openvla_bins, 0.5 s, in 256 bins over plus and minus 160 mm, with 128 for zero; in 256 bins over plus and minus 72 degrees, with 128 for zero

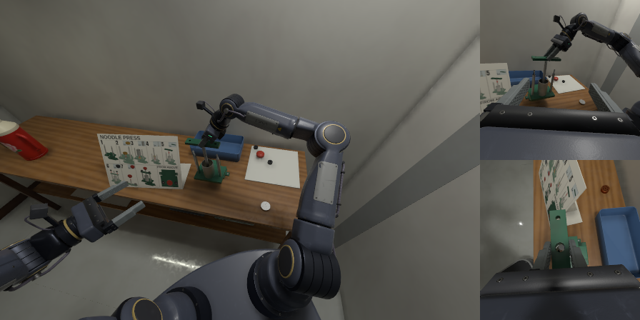R -158 -79 681, -60 45 67, 19 -73 66, 32. L -320 102 468, 65 -51 56, 75 40 -52, 110. Base. Camera 787, 0 -67 -74

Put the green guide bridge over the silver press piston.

126 143 148 128 128 128 0 128 128 128 128 128 128 255 128 128 128
